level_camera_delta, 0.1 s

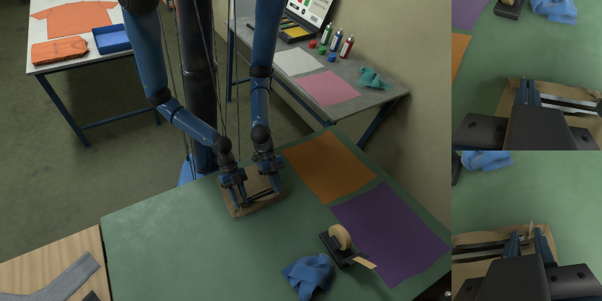R 70 808 402, 33 65 -69, -90 0 -43, 27. L 218 807 458, 32 64 -69, -91 0 -42, 2. Base. Camera 1007, 1 78 63, 100 -2 0

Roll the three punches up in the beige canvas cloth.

R496500506500500500500 L500500500500500500502 B500500500
